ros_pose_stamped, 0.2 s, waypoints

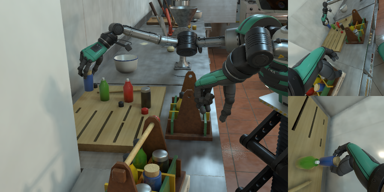R 743 -385 147, 31 -31 -90, 79 61 6, 35, tips 15 20 124, 24 70 126, 6 71 125, -10 40 61, -21 40 55. L 520 279 212, 2 -7 -100, -32 94 -8, 40, tips 15 -19 124, 24 -75 126, 7 -75 125, -10 -41 66, -21 -39 59. Base. Camera 896 930 549, -27 -89 -36, -95 30 -3
right_pose: {position: {x: 0.7428, y: -0.3851, z: 0.1472}, orientation: {x: 0.436, y: 0.872, z: -0.069, w: 0.213}}
right_gripper: {position: 0.0350}
right_thumb: {thumb_x: 0.0152, thumb_y: 0.0204, thumb_z: 0.1243}
right_index: {index_x: 0.0242, index_y: 0.0702, index_z: 0.1258}
right_middle: {middle_x: 0.0058, middle_y: 0.0705, middle_z: 0.1251}
right_ring: {ring_x: -0.0099, ring_y: 0.0399, ring_z: 0.0607}
right_little: {little_x: -0.0208, little_y: 0.0397, little_z: 0.0551}
left_pose: {position: {x: 0.5201, y: 0.2789, z: 0.2125}, orientation: {x: -0.164, y: 0.986, z: -0.037, w: 0.006}}
left_gripper: {position: 0.0403}
left_thumb: {thumb_x: 0.0151, thumb_y: -0.0194, thumb_z: 0.1241}
left_index: {index_x: 0.0235, index_y: -0.0745, index_z: 0.1256}
left_middle: {middle_x: 0.0067, middle_y: -0.0748, middle_z: 0.1253}
left_ring: {ring_x: -0.0100, ring_y: -0.0406, ring_z: 0.0658}
left_little: {little_x: -0.0214, little_y: -0.0387, little_z: 0.0592}
base: {forward: 0.0000, left: 0.0000, turn_left: 0.000}

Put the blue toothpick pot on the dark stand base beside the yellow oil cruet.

right_pose: {position: {x: 0.7300, y: -0.3675, z: 0.1999}, orientation: {x: 0.406, y: 0.886, z: -0.062, w: 0.215}}
right_gripper: {position: 0.0200}
right_thumb: {thumb_x: 0.0167, thumb_y: 0.0399, thumb_z: 0.1198}
right_index: {index_x: 0.0229, index_y: 0.0601, index_z: 0.1236}
right_middle: {middle_x: 0.0060, middle_y: 0.0620, middle_z: 0.1223}
right_ring: {ring_x: -0.0099, ring_y: 0.0405, ring_z: 0.0579}
right_little: {little_x: -0.0209, little_y: 0.0398, little_z: 0.0533}
left_pose: {position: {x: 0.5197, y: 0.2790, z: 0.2126}, orientation: {x: -0.164, y: 0.986, z: -0.037, w: 0.006}}
left_gripper: {position: 0.0404}
left_thumb: {thumb_x: 0.0152, thumb_y: -0.0192, thumb_z: 0.1241}
left_index: {index_x: 0.0235, index_y: -0.0744, index_z: 0.1252}
left_middle: {middle_x: 0.0067, middle_y: -0.0749, middle_z: 0.1252}
left_little: {little_x: -0.0212, little_y: -0.0386, little_z: 0.0592}
base: {forward: 0.0000, left: -0.0001, turn_left: 0.000}
